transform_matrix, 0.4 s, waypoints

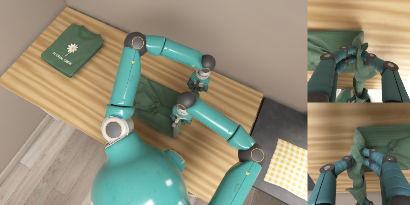R 317 141 991, 0 -1 -100, -38 93 -1, 3, tips 0 -10 143, 12 11 145, -12 10 145. L 494 217 991, 1 0 -100, 38 -93 0, 5, tips 0 12 143, 12 -11 145, -12 -10 145. Base. Camera 21 -25 1958, 24 30 -92, 79 -62 0
right matrix: -0.927 -0.375 0.003 0.317 -0.375 0.927 -0.006 0.141 -0.001 -0.006 -1.000 0.991; gripper: 0.003; thumb: 0.000 -0.010 0.143; index: 0.012 0.011 0.145; middle: -0.012 0.010 0.145
left matrix: 0.926 0.376 0.007 0.494 0.376 -0.926 0.002 0.217 0.007 0.001 -1.000 0.991; gripper: 0.005; thumb: 0.000 0.012 0.143; index: 0.012 -0.011 0.145; middle: -0.012 -0.010 0.145
base: 0.000 0.000 0.000

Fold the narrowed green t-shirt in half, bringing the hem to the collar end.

right matrix: -0.927 -0.375 0.008 0.302 -0.375 0.927 0.001 0.173 -0.008 -0.002 -1.000 1.025; gripper: 0.000; thumb: 0.000 0.011 0.132; index: 0.012 -0.007 0.137; middle: -0.012 -0.006 0.138
left matrix: 0.927 0.376 0.004 0.479 0.376 -0.927 0.004 0.249 0.005 -0.002 -1.000 1.025; gripper: 0.000; thumb: 0.000 -0.010 0.131; index: 0.012 0.006 0.138; middle: -0.012 0.007 0.137
